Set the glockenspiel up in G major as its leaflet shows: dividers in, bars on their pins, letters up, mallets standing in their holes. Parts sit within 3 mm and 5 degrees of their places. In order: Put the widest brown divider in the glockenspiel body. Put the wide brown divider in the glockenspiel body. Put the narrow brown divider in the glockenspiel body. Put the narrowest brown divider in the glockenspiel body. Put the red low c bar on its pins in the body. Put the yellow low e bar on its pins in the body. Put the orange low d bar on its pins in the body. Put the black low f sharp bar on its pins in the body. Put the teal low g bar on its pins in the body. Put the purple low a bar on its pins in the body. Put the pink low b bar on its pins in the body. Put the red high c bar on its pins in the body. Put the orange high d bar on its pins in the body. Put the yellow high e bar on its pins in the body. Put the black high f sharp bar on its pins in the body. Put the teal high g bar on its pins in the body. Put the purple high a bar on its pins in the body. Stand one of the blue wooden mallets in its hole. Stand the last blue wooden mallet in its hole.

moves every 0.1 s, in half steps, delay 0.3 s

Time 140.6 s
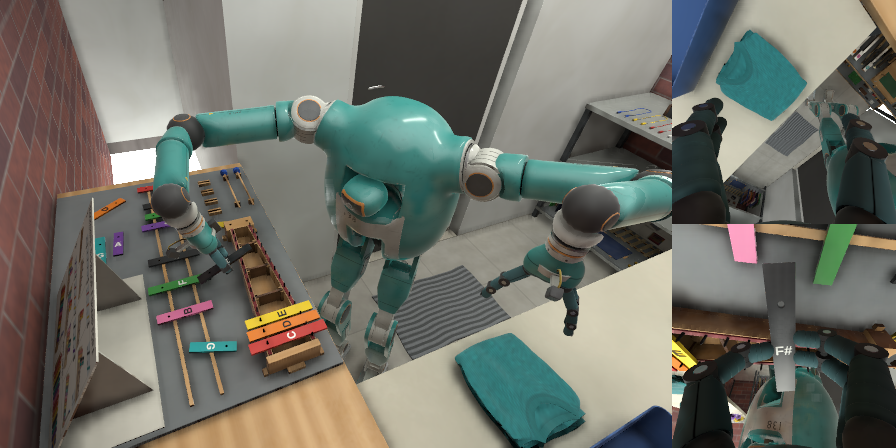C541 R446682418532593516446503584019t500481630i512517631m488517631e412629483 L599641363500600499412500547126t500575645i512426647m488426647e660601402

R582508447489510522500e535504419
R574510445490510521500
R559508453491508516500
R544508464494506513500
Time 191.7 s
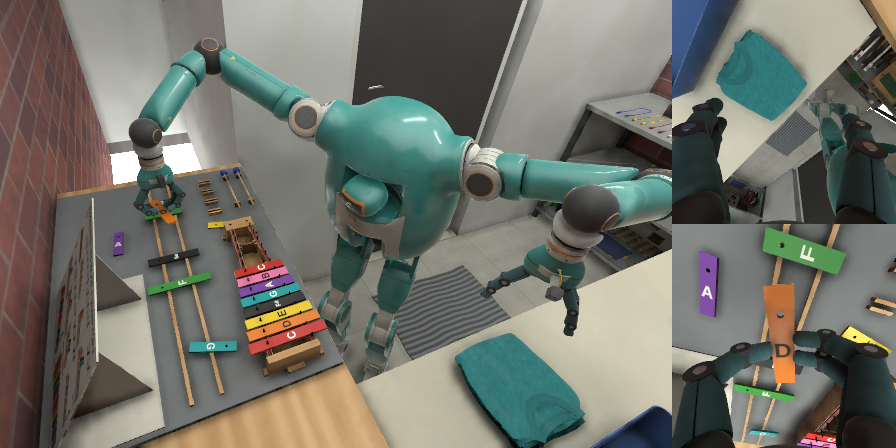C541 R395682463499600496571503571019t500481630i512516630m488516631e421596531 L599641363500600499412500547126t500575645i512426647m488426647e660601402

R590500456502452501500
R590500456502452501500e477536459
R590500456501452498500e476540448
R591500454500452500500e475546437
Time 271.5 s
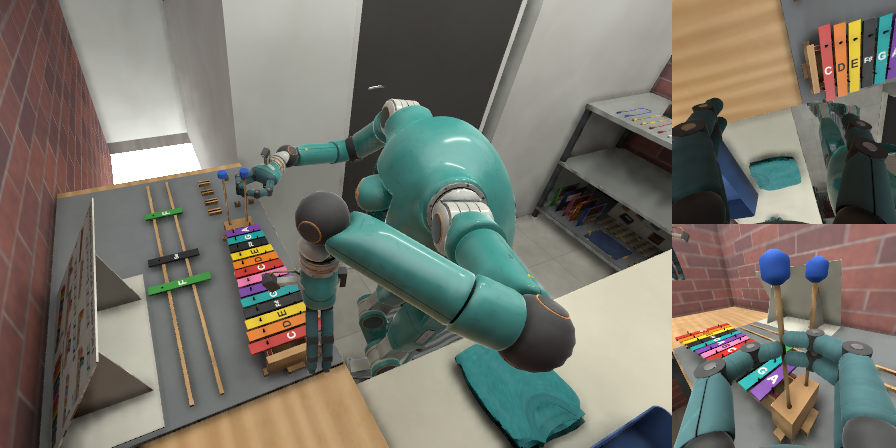C541 R449668471458500409409500542000t500490630i512507631m488508630e531682570 L501641350499600500489500599126t500575645i512426647m488426647e568601321

R496494501
R496492501
R496492501
hold
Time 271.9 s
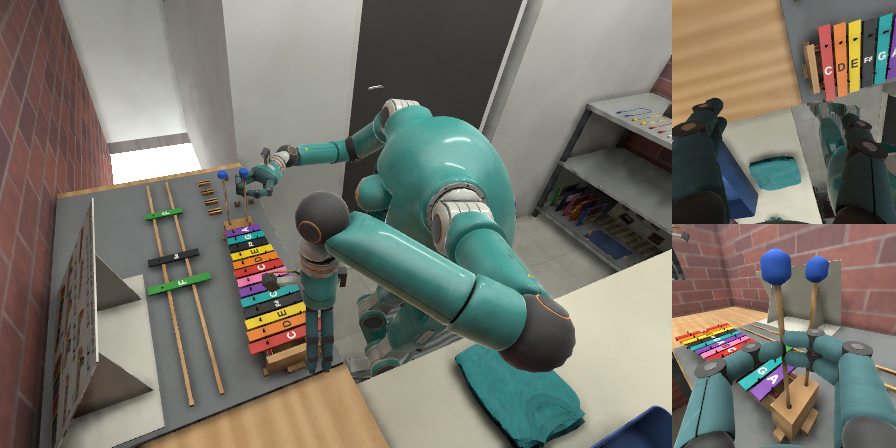C541 R449668471458500409409500542000t500490630i512507631m488508630e530682570 L501641350499600500489500599126t500575645i512426647m488426647e568601321

hold
hold
hold
hold
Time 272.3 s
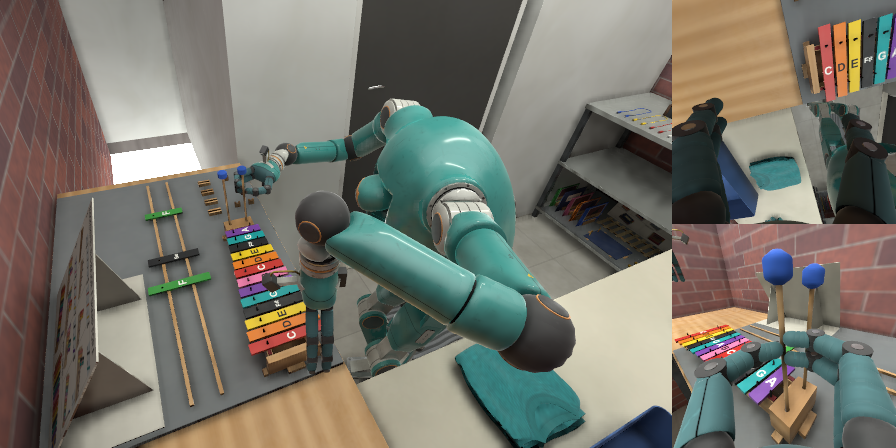C541 R448666471458500409409500542000t500490630i512507631m488507630e529681570 L501641350499600500489500599126t500575645i512426647m488426647e568601321

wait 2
R498502501498500501500
R499502502494500500500
R499502502494500500500
R501502502
R500504500498500501500
R500508500
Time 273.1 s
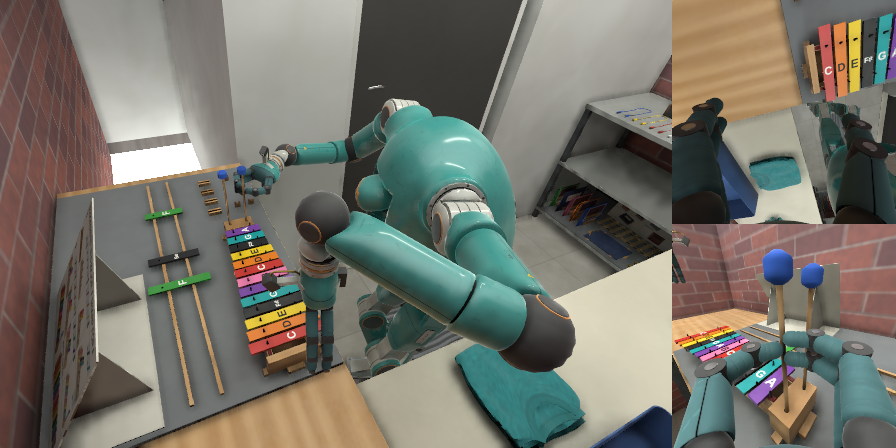C541 R448667471458498409409501542000t500490630i512507631m488507630e530683569 L501641350499600500489500599126t500575645i512426647m488426647e568601321

R498508501
Ri500494497m500497499
R500500500
hold
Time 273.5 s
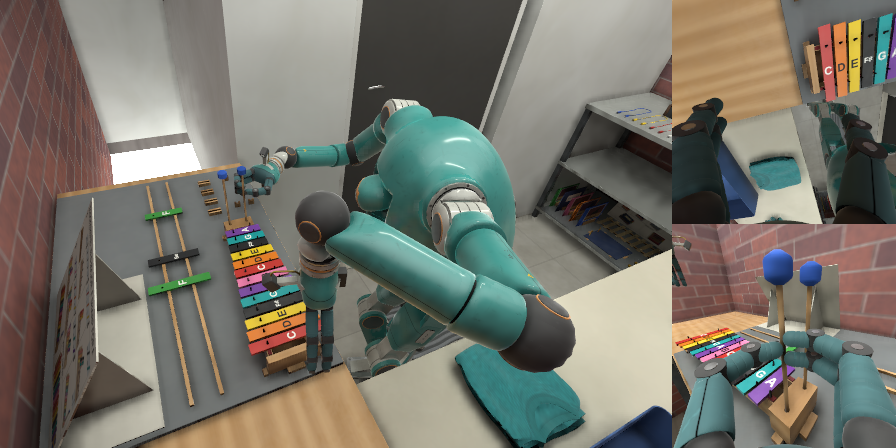C541 R448668471458496409409502542000t500490630i512507631m488507630e532685567 L501641350499600500489500599126t500575645i512426647m488426647e568601321

hold
R500502500
R500504500t500505496i500496497m500498499
R500506500t500502499i500498499m500499500
Rt500499500i500501500m500501500
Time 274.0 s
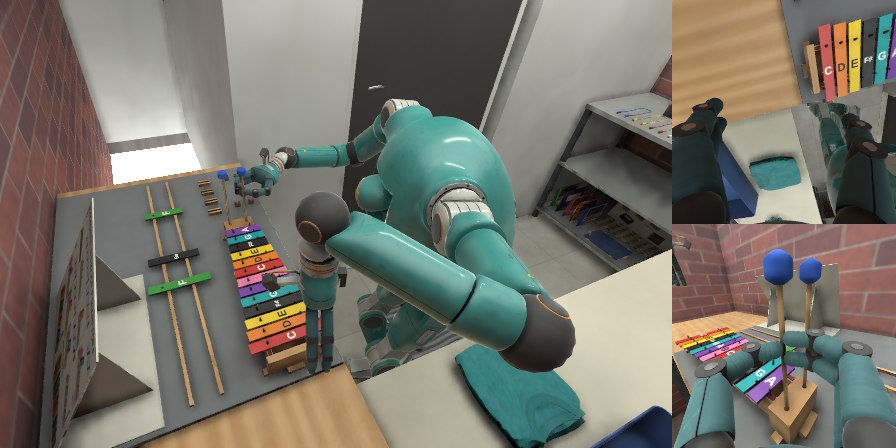C541 R448668471458496409409502542000t500490630i512507631m488507630e532685567 L501641350499600500489500599126t500575645i512426647m488426647e568601321

R500506500t500497500i500503501m500502500
R500504500t500491501i500510501m500509501
Rt500493500m500508500
R501500502
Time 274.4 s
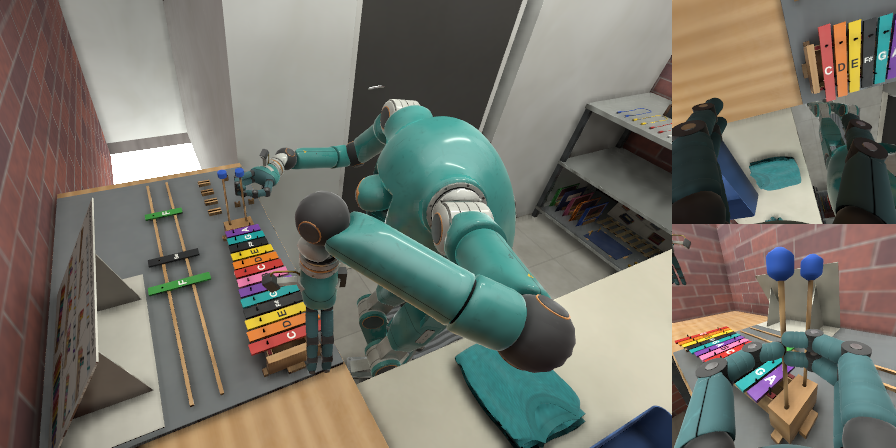C541 R448669471458496409409502542000t500491630i512506630m488507630e532686566 L501641350499600500489500599126t500575645i512426647m488426647e568601321

R504500507m500503500
R509500516
R515498533
R521498548
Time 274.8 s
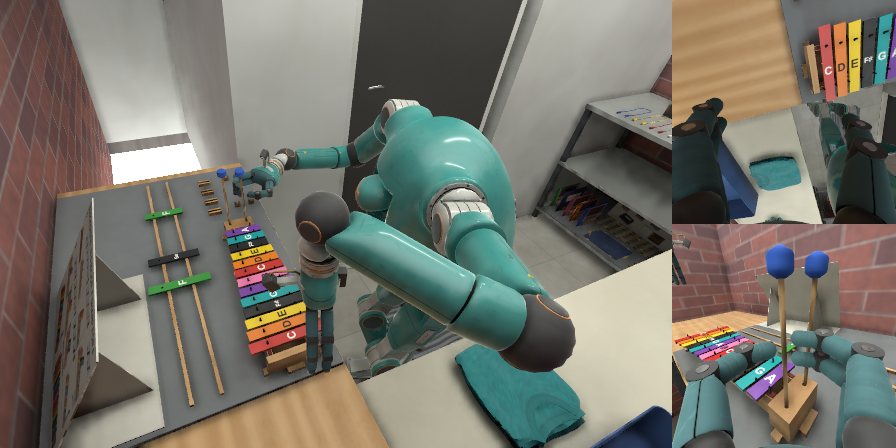C541 R448669472458496409409502542015t500483630i512515631m488515630e533686566 L501641350499600500489500599126t500575645i512426647m488426647e568601321

R525498553
R524498551
R518498537
R510500522
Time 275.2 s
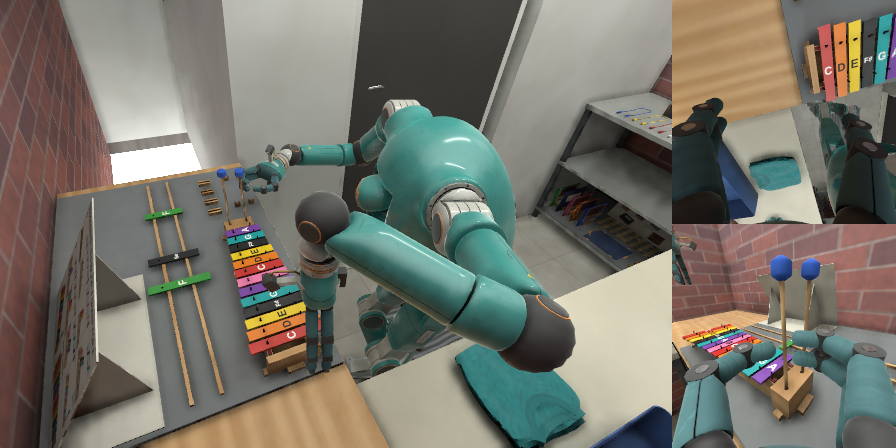C541 R452669480458496409409502542016t500483630i512516631m488516630e538686569 L501641350499600500489500599126t500575645i512426647m488426647e568601321

R505500511
hold
hold
hold
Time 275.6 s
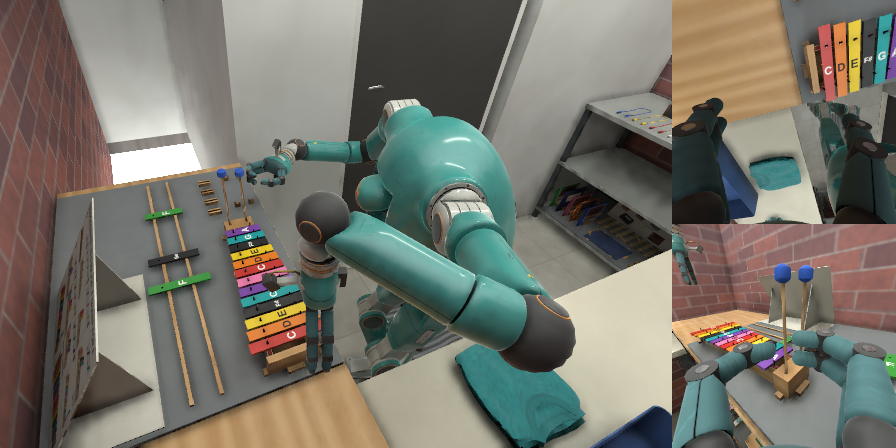C541 R455669487458496409409502542016t500483630i512516631m488516630e545685572 L501641350499600500489500599126t500575645i512426647m488426647e568601321

R494500491e489494505
R489500482502500499500e480492503
R482498465504500499500e466492499
R477496452504500501500e453492494
R475498447504500501500
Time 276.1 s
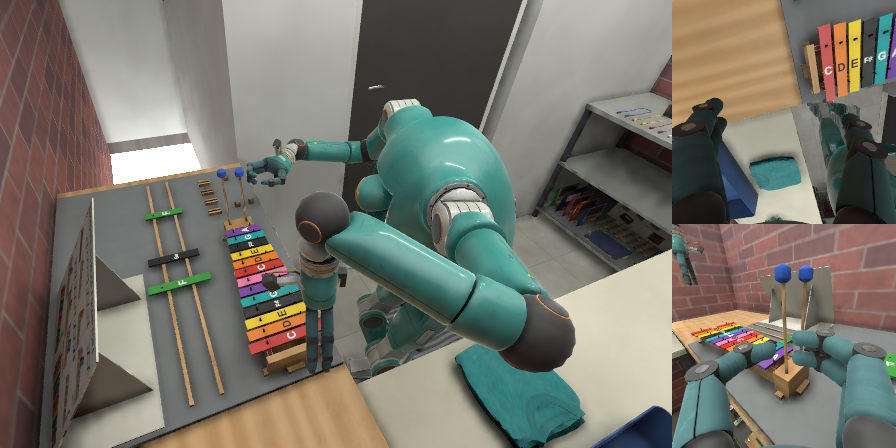C541 R455669487458496409409502542016t500483630i512516631m488516630e545685572 L501641350499600500489500599126t500575645i512426647m488426647e568601321

R476498450
R481496462502502499500
R486498473
R491500482502500499500
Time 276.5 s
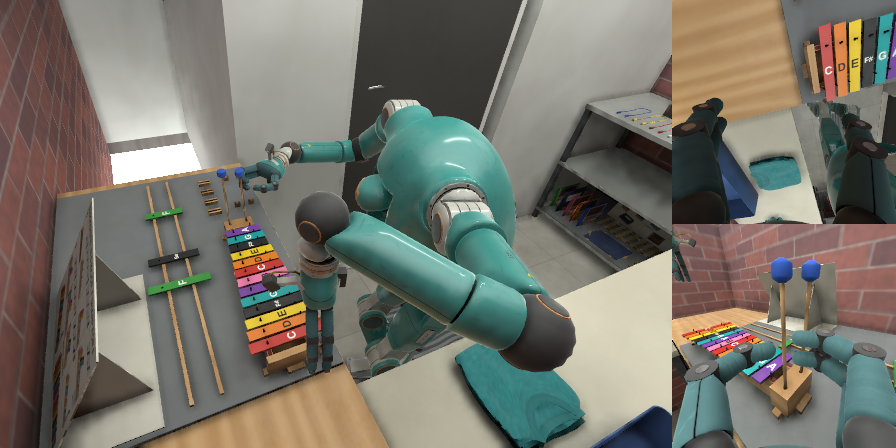C541 R450668477458499409409500542016t500483630i512516631m488516630e536683571 L501641350500600500489500599126t500575645i512426647m488426647e568601321

R495502489
hold
R499500498
Rt500505500i500495500m500496500
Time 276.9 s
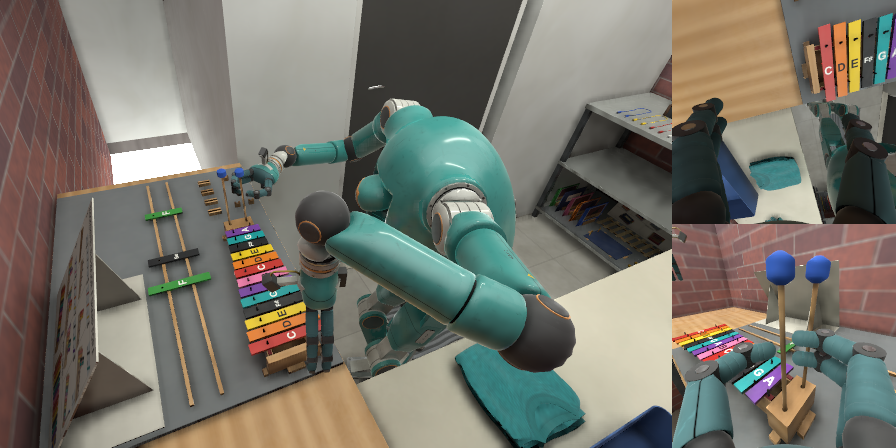C541 R447668470458500409409500542016t500483630i512516631m488516630e529682569 L501641350499600500489500599126t500575645i512426647m488426647e568601321

Rt500506500m500495500
Rt500506500i500494500
Rt500504500i500494500m500495500
Rt500503500i500494499m500495500
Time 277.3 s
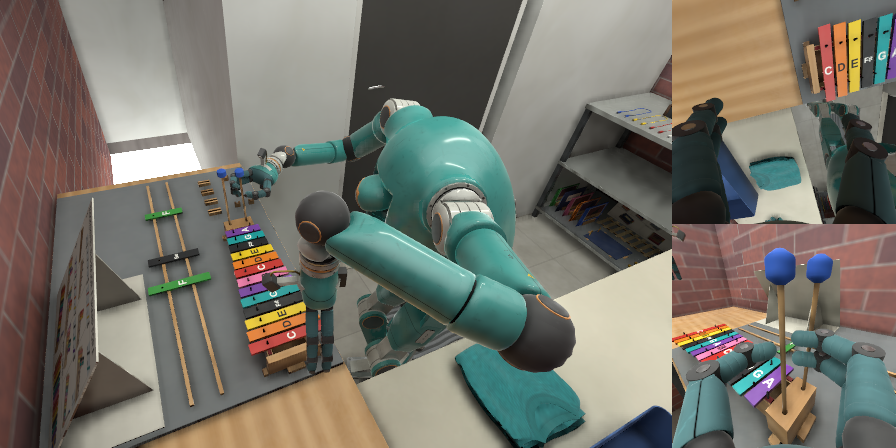C541 R446668470458500409409500542012t500485630i512514631m488514631e528682569 L501641350499600500489500599126t500575645i512426647m488426647e568601321

Rt500499500i500494499m500495500
Ri500500499m500495500
Rt500502498i500499499m500500499
Rt500504497i500498498m500500499
